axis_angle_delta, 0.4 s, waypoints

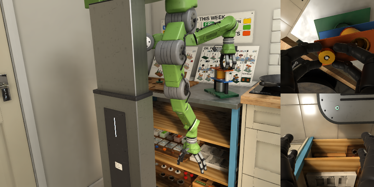R 211 -181 514, 0 0 -100, 0 100 0, 126, tips 18 -74 147, 18 74 147, -18 74 147, -18 -74 147. L 494 -260 1022, -1 0 -100, 78 63 0, 18, tips 19 17 131, 18 -17 130, -18 -17 131, -18 17 130. Base. Camera -815 -719 1247, 73 63 -25, 64 -76 -6

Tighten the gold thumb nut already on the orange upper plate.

right position: 0.0 0.0 0.0; index: 0.0 0.0 0.0; ring: 0.0 0.0 0.0
left position: 0.0 0.0 0.0; rotation: 0.00 0.00 1.00 56.6; gripper: 1.8; thumb: 0.0 0.0 0.0; index: 0.0 0.0 0.0; middle: 0.0 0.0 0.1; ring: 0.0 -0.1 0.0
base: 0.0 0.0 0.0
